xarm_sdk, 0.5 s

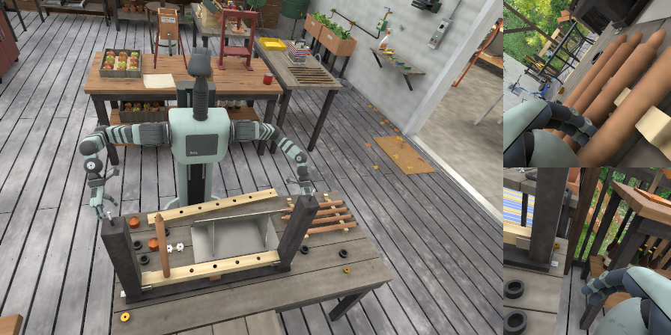R 300 -400 822, 21 44 -87, 91 -42 0, 65, tips 13 0 104, 20 78 105, 5 78 105, -8 34 55. L 299 548 668, 24 1 -97, -97 1 -24, 31, tips 12 -18 104, 20 -61 105, 5 -61 105, -8 -34 55. Base. Camera 1093 -147 1814, -67 29 -68, 26 95 15
right.set_servo_cartesian([299.7, -399.5, 821.6, 179.9, -29.3, 65.4])
right.set_gripper_position(687)
right.move_thumb(12.8, 0.4, 104.4)
right.move_index(20.1, 78.4, 105.5)
right.move_middle(4.8, 77.9, 105.3)
right.move_ring(-8.2, 33.8, 55.0)
left.set_servo_cartesian([299.1, 547.8, 668.3, -166.0, 0.5, -90.3])
left.set_gripper_position(326)
left.move_thumb(12.4, -17.5, 104.5)
left.move_index(20.0, -61.3, 105.0)
left.move_middle(5.0, -60.7, 105.2)
left.move_ring(-8.1, -34.1, 55.4)
base.move(0.0, 0.0, 0.0)

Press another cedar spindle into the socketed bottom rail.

right.set_servo_cartesian([299.5, -399.6, 821.6, 179.9, -29.3, 65.4])
right.set_gripper_position(692)
right.move_thumb(12.9, 0.7, 104.4)
right.move_index(20.0, 78.7, 105.4)
right.move_middle(4.8, 78.1, 105.3)
right.move_ring(-8.2, 33.8, 55.1)
left.set_servo_cartesian([299.1, 547.8, 668.4, -166.0, 0.5, -90.3])
left.set_gripper_position(72)
left.move_thumb(14.1, -37.7, 99.4)
left.move_index(19.2, -50.0, 103.5)
left.move_middle(5.1, -49.2, 102.5)
left.move_ring(-8.1, -34.1, 53.4)
base.move(-0.1, 0.2, 0.0)
